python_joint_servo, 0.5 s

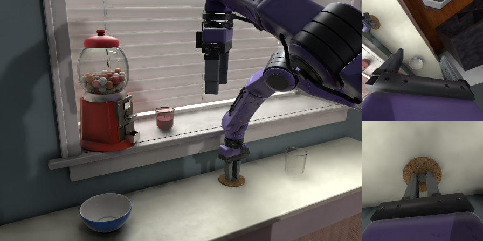R joints 107 5 -36 79 65 -52 0, 501 -485 667, 0 0 -100, 71 71 0, 23. L joints 130 -11 73 44 89 128 -172, 493 -87 1102, 0 0 -100, 0 100 0, 94. Torso joints 628. Camera 346 671 1273, 28 -91 -32, -96 -29 0
right.servo_j([1.859, 0.081, -0.634, 1.375, 1.143, -0.902, 0.000])
right.gripper.move(0.023)
left.servo_j([2.276, -0.195, 1.272, 0.772, 1.553, 2.242, -2.995])
left.gripper.move(0.094)
torso.move(0.628)

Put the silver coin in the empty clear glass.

right.servo_j([2.103, -0.002, -0.738, 1.530, 1.113, -1.063, 0.047])
right.gripper.move(0.020)
left.servo_j([2.275, -0.194, 1.274, 0.777, 1.553, 2.237, -2.989])
torso.move(0.630)
